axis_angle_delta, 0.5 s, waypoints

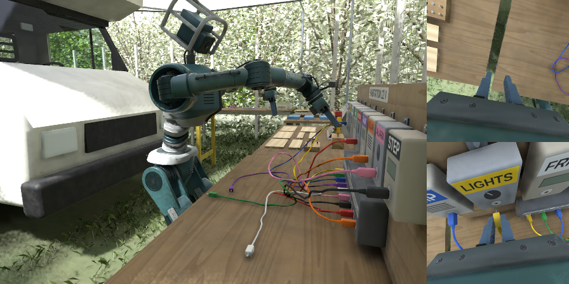R 621 64 221, 63 0 -78, -1 -100 -1, 14. L 337 374 231, 20 -1 -98, -1 -100 0, 28. Base. Camera 550 -1180 368, -33 93 -18, 94 34 -2

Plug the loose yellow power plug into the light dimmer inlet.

right position: 2.0 -0.3 -0.3; rotation: 0.30 -0.95 -0.14 0.4; gripper: 0.0
left position: 0.0 0.0 0.0
base: 0.0 0.0 0.0
